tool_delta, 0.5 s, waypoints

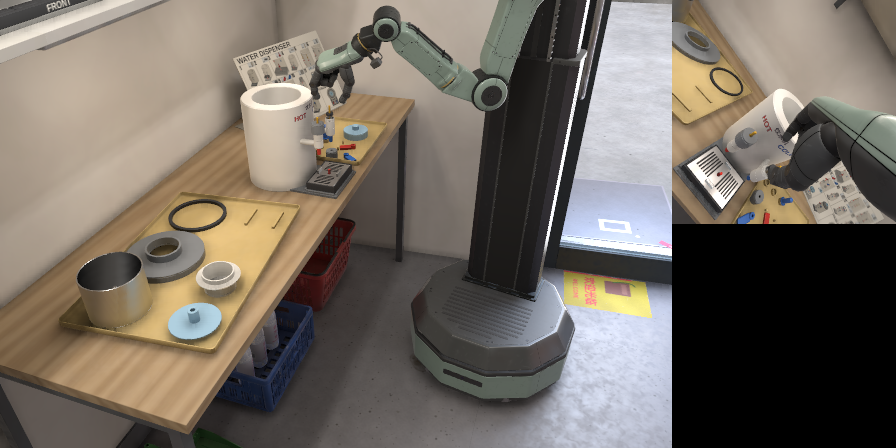R -39 605 1572, -13 96 24, -98 -16 9, 33, tips 19 21 148, 19 92 150, 8 53 88, -13 49 78. Base. Camera 1683, -2 55 83, 100 4 0

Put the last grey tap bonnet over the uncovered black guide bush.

R405480587504510519501t500500500i500500500m500500501r500500501 B500500500
